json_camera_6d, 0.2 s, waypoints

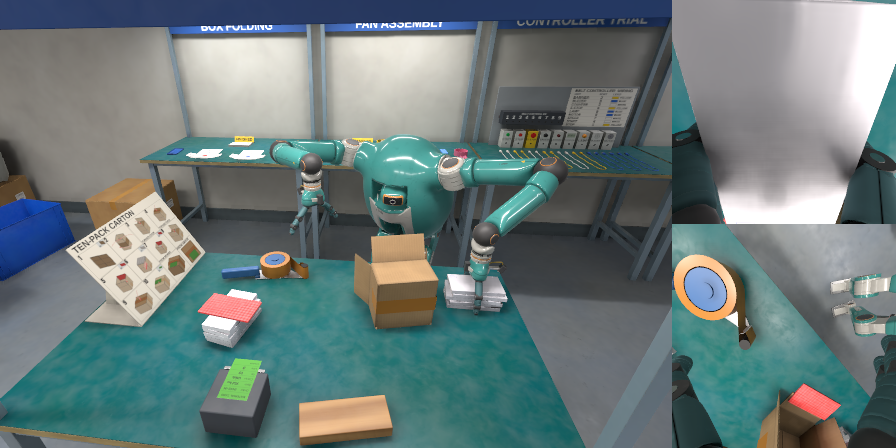R -79 7 1277, 1 89 47, 72 -33 61, 126, tips 0 -101 127, 12 100 130, -12 99 130. L 445 238 1150, 1 89 47, -13 46 -88, 110, tips 0 64 147, 12 -62 147, -12 -63 147. Base. Camera 765, -1 -89 -46
{"right": {"position": [-0.079, 0.007, 1.277], "rotation": [-0.697, -0.327, 0.638, 0.717, -0.331, 0.613], "gripper": 0.126, "thumb": [0.000, -0.101, 0.127], "index": [0.012, 0.100, 0.130], "middle": [-0.012, 0.099, 0.130]}, "left": {"position": [0.445, 0.238, 1.150], "rotation": [0.991, 0.056, -0.120, -0.132, 0.462, -0.877], "gripper": 0.110, "thumb": [0.000, 0.064, 0.147], "index": [0.012, -0.062, 0.147], "middle": [-0.012, -0.063, 0.147]}, "base": [0.000, 0.000, 0.000]}

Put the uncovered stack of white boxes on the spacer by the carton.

{"right": {"position": [-0.079, 0.007, 1.277], "rotation": [-0.697, -0.328, 0.638, 0.717, -0.331, 0.613], "gripper": 0.126, "thumb": [0.000, -0.101, 0.127], "index": [0.012, 0.101, 0.129], "middle": [-0.012, 0.101, 0.129]}, "left": {"position": [0.445, 0.237, 1.149], "rotation": [0.991, 0.056, -0.120, -0.132, 0.463, -0.876], "gripper": 0.102, "thumb": [0.000, 0.059, 0.147], "index": [0.012, -0.058, 0.147], "middle": [-0.012, -0.059, 0.147]}, "base": [0.000, 0.000, 0.000]}
